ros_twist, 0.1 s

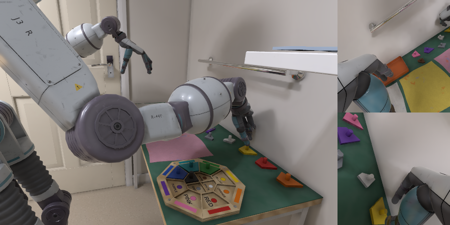R 816 -64 799, 27 -27 -93, 77 63 4, 17, tips 22 31 153, 23 84 155, 8 54 93. L 435 416 1015, 0 0 -100, -100 0 0, 119, tips 21 14 152, 30 -130 154, 6 -130 154. Base. Camera 302 -633 1128, 28 91 -31, 96 -29 3

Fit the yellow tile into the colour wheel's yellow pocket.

right_twist: {linear: {x: 0.005, y: -0.001, z: 0.001}, angular: {x: -0.06, y: -0.04, z: 0.57}}
right_gripper: {position: 0.018}
right_thumb: {thumb_x: 0.000, thumb_y: 0.000, thumb_z: 0.000}
right_index: {index_x: 0.000, index_y: 0.000, index_z: 0.000}
right_middle: {middle_x: 0.000, middle_y: 0.000, middle_z: 0.000}
left_twist: {linear: {x: 0.000, y: 0.000, z: 0.000}, angular: {x: 0.00, y: 0.00, z: 0.00}}
left_gripper: {position: 0.119}
left_thumb: {thumb_x: 0.000, thumb_y: 0.000, thumb_z: 0.000}
left_index: {index_x: 0.000, index_y: 0.000, index_z: 0.000}
left_middle: {middle_x: 0.000, middle_y: 0.000, middle_z: 0.000}
cmd_vel: {linear: {x: 0.000, y: 0.000}, angular: {z: 0.00}}
